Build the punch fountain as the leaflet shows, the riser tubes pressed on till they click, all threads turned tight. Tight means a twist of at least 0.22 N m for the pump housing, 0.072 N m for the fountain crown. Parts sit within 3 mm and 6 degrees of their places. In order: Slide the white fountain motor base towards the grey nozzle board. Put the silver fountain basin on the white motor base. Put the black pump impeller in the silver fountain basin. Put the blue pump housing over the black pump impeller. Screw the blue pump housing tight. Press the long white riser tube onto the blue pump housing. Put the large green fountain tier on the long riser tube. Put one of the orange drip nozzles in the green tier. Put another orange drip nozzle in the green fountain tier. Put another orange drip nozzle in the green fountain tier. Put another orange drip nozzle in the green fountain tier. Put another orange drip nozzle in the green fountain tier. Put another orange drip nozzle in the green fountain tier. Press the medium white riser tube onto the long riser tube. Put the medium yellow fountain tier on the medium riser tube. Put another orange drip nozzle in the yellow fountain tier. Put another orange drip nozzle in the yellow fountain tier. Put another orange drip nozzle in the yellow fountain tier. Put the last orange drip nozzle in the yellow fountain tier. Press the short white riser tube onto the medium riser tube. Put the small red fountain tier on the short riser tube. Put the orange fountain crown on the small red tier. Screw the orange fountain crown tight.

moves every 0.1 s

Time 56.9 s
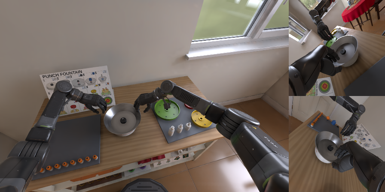C546 R500640357480598500402480497023t515528624i521565625m504566625r488566621l473568609e585590304 L438640356521598501402521498022t515471624i521435625m504435625r487434621l473432609e407605283 E500546

hold
hold
hold
hold
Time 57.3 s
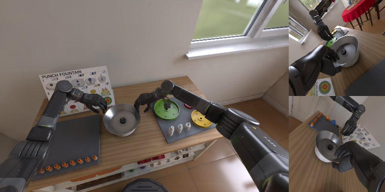C546 R499641357480598499402480498023t515528624i521565625m504566625r488566621l473568609e583590304 L438640356521598501402521498022t515471624i521435625m504435625r487434621l473432609e406605283 E500546

hold
hold
Lt500501500i500498500m500499500
Lt499509501i501489502m500494501r500503498l500501500
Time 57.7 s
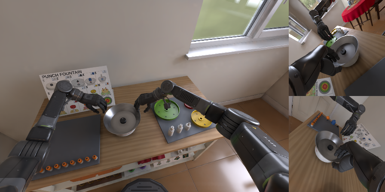C546 R499641357480598500402480498023t515528624i521565625m504566625r488566621l473568609e584590304 L438640356521598501402521498023t515472624i521433625m504434625r487435621l473432609e406605283 E500546

Lt499523502i501479502m500481502r501517487l503511496
Lt500530501i502468500m501474503r502526467l506525482
Lt501529498i502471497m502471500r502520457l507528463
Lt501520496m502476497r501507462l504516461
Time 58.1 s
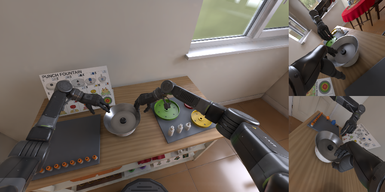C546 R499641357480598500402480498023t515528624i521565625m504566625r488566621l473568609e584590304 L438640356521598501402521498088t515504625i523398626m505404628r490461581l479461581e407605283 E500546

Lt500511497m501485497r501501481l501504473
Lr500500491l500499489
Li500499500r500499497l500500497
Lr500499497l500500498
Lt500498501i500502501m500501500l500499497
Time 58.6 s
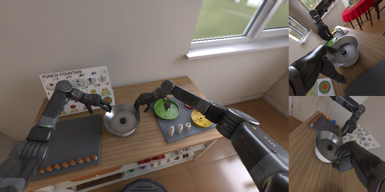C546 R499641357480598500402480498023t515528624i521565625m504566625r488566621l473568609e584590304 L438640356521598501402521498096t515512623i524394624m506394625r490460567l479462562e406605283 E500546

R505493498500502500500 L495499498500497500500t500489501i500509501m500506500
R511483497500504499500 L485501497499492501500t500484501i500512501m500512500
R518471497500507497500 L473502496499487502500t500488501i500512500m500512500
R524462496499509496500 L464504495499483502500t500493501i500511500m500512500
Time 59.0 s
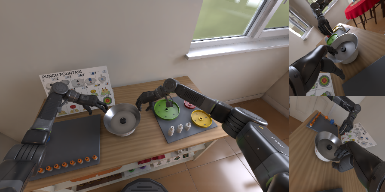C546 R503635357482598500402482503023t515528624i521565625m504566625r488566621l473568609e590587303 L432641355520598502403520488078t515499626i523407626m506404625r490460566l479461560e403606279 E500546

R527457495499511496500 L460504495499481502500t500498499i500511500m500512500
R528456495499511496500 L459504495498481502500t500499498i500511500m500512500
R528455495499511496500e528471495 L459504495498481503500t500494499i500511500m500512500
R528456496498511496500 L459504495498480503500t500491500i500512500m500512500
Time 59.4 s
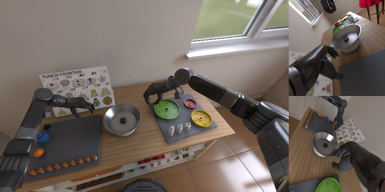C546 R515617355488599502403488519023t515528624i521565625m504566625r488566621l473568609e602577301 L414643354516599504409516461060t515494625i523421626m506419625r490460566l479461560e396606271 E500546

R528456495498511496500 L459505495498480503500t500490500i500512500m500512500
R528456495499511496500 L460504495498481502500t500490500i500506500m500511500
R528456495499511496500 L460504495498481502500t500490500i500505500m500505500
R528457496498511496500 L460504495498481503500t500489500m500503500
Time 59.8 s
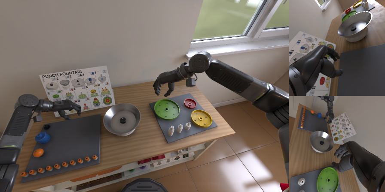C546 R526598354494600502407494535023t515528624i521565625m504566625r488566621l473568609e611566298 L397645352512599505424512436035t515482625i524431626m506432625r490460566l479461560e391605263 E500546

R527458496499511496500 L459505495499480503500t500499500m500502500
R524462496499510497500e511477493 L459505495499480503500t501492498i500506498m500506498r500500498l500500498
R518470496499507497500e509481494 L460504495498481503500t500496500i500501500m500501500r500500499l500501500
R514479497499505498500 L460503496498481503500t500493499i500502500m500501500
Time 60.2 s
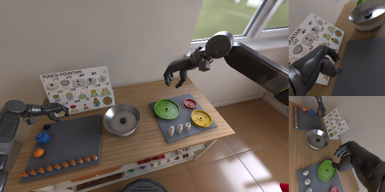C546 R536583353499600501412498548023t515528624i521565625m504566625r488566621l473568609e616557295 L379648350507600505445508417023t515474624i524436625m506436624r490460565l479461559e388604259 E500546

R508489498 L459505495498480503500t501489498i499504499m500503499r500500498l500500498
L459504496498480503500t500499500i500499500m500499500r500500501l501500500
L460505496498481502500t500503501m500497501
R501499499 L460507496499481502500i501496501l500500501
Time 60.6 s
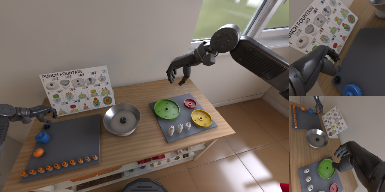C546 R538580352500600500413500550023t515528624i521565625m504566625r488566621l473568609e617555294 L361650349503600503470503405020t515470624i523436625m506435625r490460565l479461559e386602257 E500546

L461511496498481502500
L464515496498482502500i500499500
L472515497498486502500
L482513498499491501500
